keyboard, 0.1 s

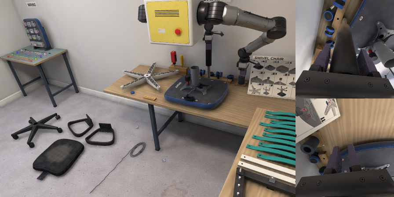R 614 822 1539, 0 100 -1, -54 -1 -84, 18. L 419 669 1800, 0 100 0, -32 0 -95, 60. Base. Camera 1640, -7 52 85, 99 14 0

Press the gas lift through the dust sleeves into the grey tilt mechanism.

-
